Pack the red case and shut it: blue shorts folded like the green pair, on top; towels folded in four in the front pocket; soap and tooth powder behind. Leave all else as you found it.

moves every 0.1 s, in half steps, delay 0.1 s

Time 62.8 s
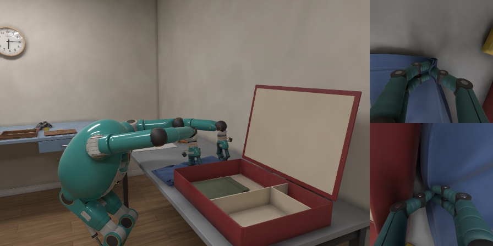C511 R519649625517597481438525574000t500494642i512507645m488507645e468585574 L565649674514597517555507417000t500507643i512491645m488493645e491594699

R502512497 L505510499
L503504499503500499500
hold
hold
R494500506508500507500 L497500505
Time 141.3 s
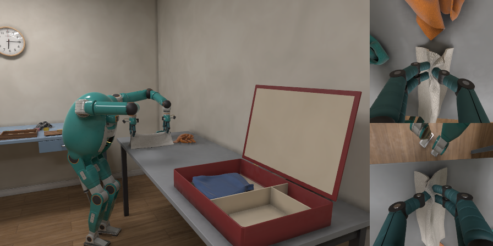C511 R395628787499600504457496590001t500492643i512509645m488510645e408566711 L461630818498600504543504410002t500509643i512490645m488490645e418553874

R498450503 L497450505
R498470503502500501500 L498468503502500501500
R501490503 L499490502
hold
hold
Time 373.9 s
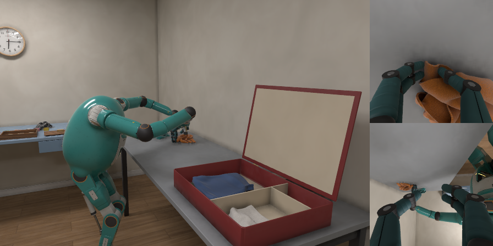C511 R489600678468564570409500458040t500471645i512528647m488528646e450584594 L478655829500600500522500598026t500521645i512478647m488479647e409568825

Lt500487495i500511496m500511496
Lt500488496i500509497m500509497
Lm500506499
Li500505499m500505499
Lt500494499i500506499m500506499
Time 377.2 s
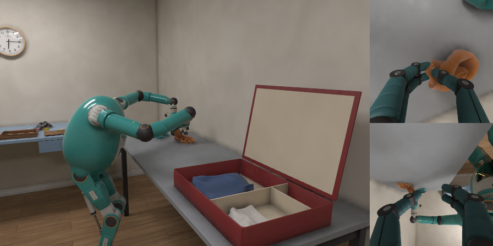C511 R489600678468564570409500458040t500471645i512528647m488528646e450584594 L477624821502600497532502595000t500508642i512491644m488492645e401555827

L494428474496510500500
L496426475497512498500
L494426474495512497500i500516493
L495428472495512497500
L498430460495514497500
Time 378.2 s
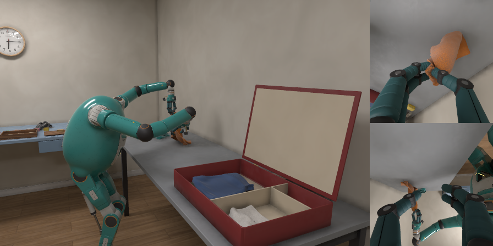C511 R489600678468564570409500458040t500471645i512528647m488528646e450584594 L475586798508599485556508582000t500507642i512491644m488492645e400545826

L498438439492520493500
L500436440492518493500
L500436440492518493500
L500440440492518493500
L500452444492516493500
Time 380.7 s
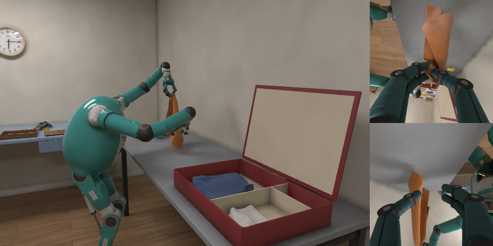C511 R489600678468564570409500458040t500471645i512528647m488528646e450584594 L476549748520588457587504549000t500507642i512491645m488492645e417538814

hold
hold
hold
hold
hold
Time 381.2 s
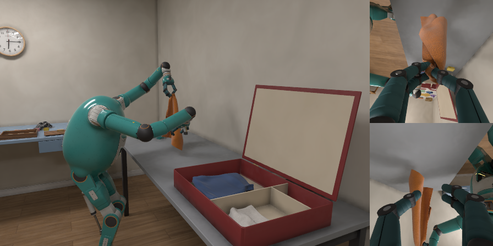C511 R489600678468564570409500458040t500471645i512528647m488528646e450584594 L476549748520588457587504549000t500507642i512491645m488492645e417538814

hold
hold
hold
hold
hold
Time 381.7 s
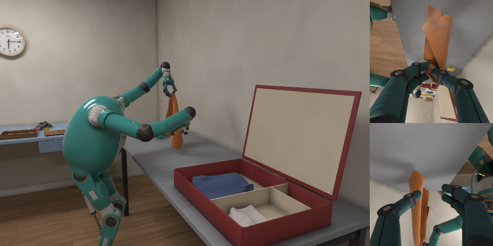C511 R489600678468564570409500458040t500471645i512528647m488528646e450584594 L476549748520588457587504549000t500507642i512491645m488492645e417538814

hold
hold
hold
hold
hold
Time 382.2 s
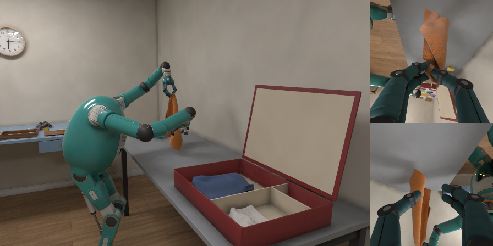C511 R489600678468564570409500458040t500471645i512528647m488528646e450584594 L476549748520588457587504549000t500507642i512491645m488492645e417538814

hold
hold
hold
hold
hold
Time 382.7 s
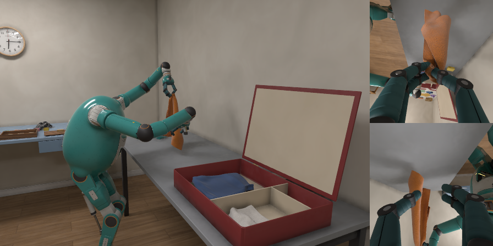C511 R489600678468564570409500458040t500471645i512528647m488528646e450584594 L476549748520588457587504549000t500507642i512491645m488492645e417538814

hold
hold
hold
hold
hold
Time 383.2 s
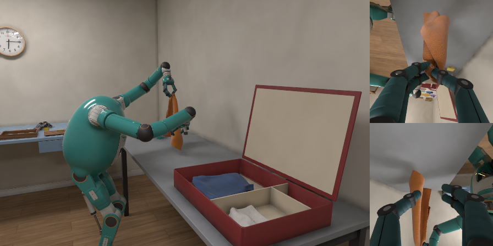C511 R489600678468564570409500458040t500471645i512528647m488528646e450584594 L476549748520588457587504549000t500507642i512491645m488492645e417538814

hold
hold
hold
hold
hold
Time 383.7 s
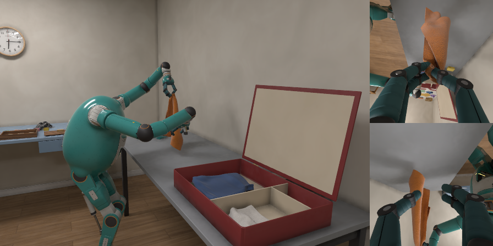C511 R489600678468564570409500458040t500471645i512528647m488528646e450584594 L476549748520588457587504549000t500507642i512491645m488492645e417538814

hold
hold
hold
hold
hold
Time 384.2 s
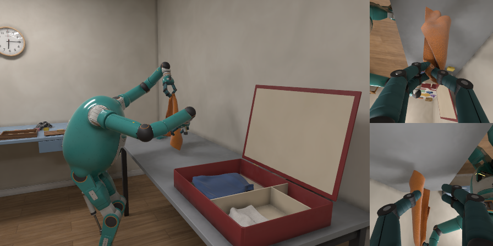C511 R489600678468564570409500458040t500471645i512528647m488528646e450584594 L476549748520588457587504549000t500507642i512491645m488492645e417538814

hold
hold
hold
hold
hold
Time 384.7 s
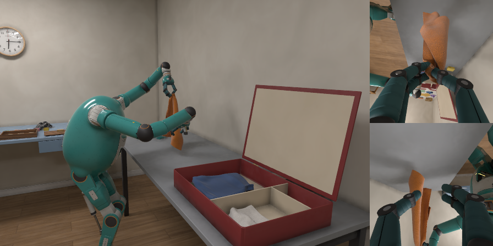C511 R489600678468564570409500458040t500471645i512528647m488528646e450584594 L476549748520588457587504549000t500507642i512491645m488492645e417538814

hold
hold
hold
hold
hold
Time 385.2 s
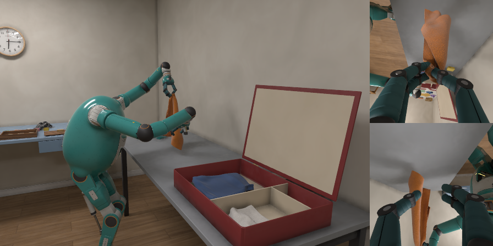C511 R489600678468564570409500458040t500471645i512528647m488528646e450584594 L476549748520588457587504549000t500507642i512491645m488492645e417538814

hold
hold
hold
hold
hold
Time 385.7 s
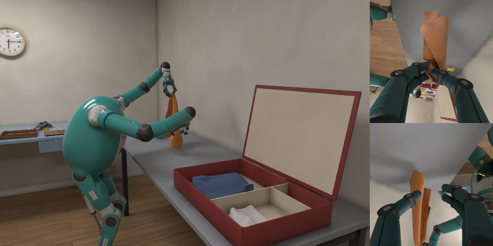C511 R489600678468564570409500458040t500471645i512528647m488528646e450584594 L476549748520588457587504549000t500507642i512491645m488492645e417538814

hold
hold
hold
hold
hold
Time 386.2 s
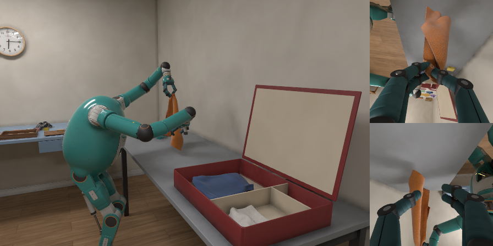C511 R489600678468564570409500458040t500471645i512528647m488528646e450584594 L476549748520588457587504549000t500507642i512491645m488492645e417538814

hold
hold
hold
hold
hold
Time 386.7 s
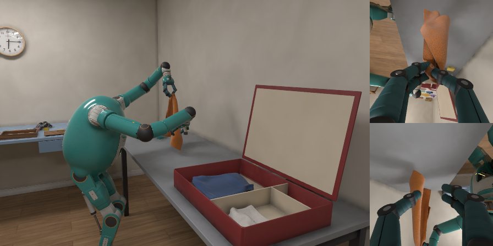C511 R489600678468564570409500458040t500471645i512528647m488528646e450584594 L476549748520588457587504549000t500507642i512491645m488492645e417538814

hold
hold
hold
hold
hold
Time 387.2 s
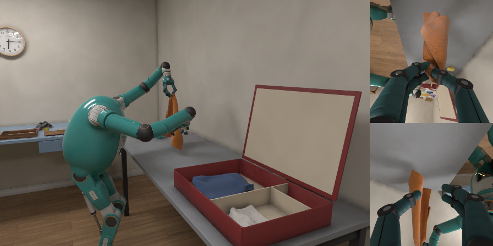C511 R489600678468564570409500458040t500471645i512528647m488528646e450584594 L476549748520588457587504549000t500507642i512491645m488492645e417538814

hold
hold
hold
hold
hold
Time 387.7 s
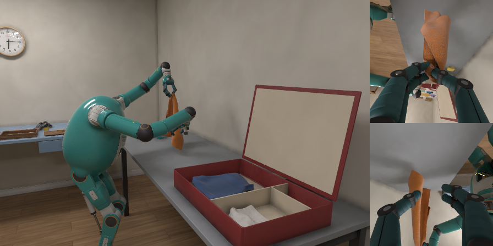C511 R489600678468564570409500458040t500471645i512528647m488528646e450584594 L476549748520588457587504549000t500507642i512491645m488492645e417538814

hold
hold
hold
hold
hold
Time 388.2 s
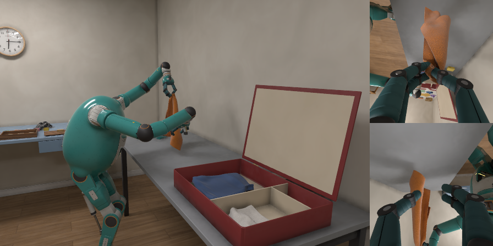C511 R489600678468564570409500458040t500471645i512528647m488528646e450584594 L476549748520588457587504549000t500507642i512491645m488492645e417538814

hold
hold
hold
hold
hold
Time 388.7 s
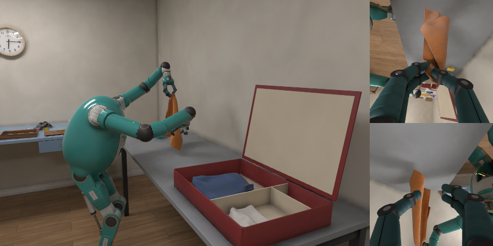C511 R489600678468564570409500458040t500471645i512528647m488528646e450584594 L476549748520588457587504549000t500507642i512491645m488492645e417538814

hold
hold
hold
hold
hold
